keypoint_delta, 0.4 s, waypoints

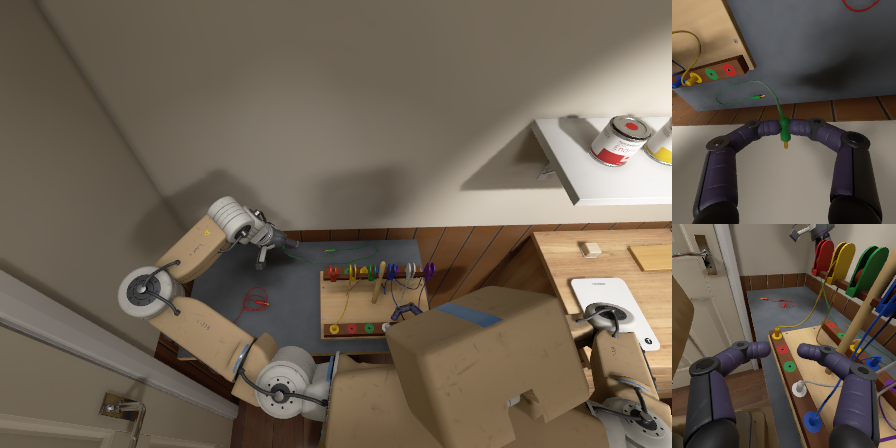R 138 854 284, -91 29 28, 29 0 96, 27, tips 0 -22 130, 0 22 130. L -143 852 514, 26 91 31, -96 20 21, 4, tips 0 12 128, 0 -9 129. Base. Camera 1012, 0 82 57, 100 0 0

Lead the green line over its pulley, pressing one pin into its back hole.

R500500500499500496502500505t500500500i500500500 L482372489563438565550430566t500484489i500525481 B500500500
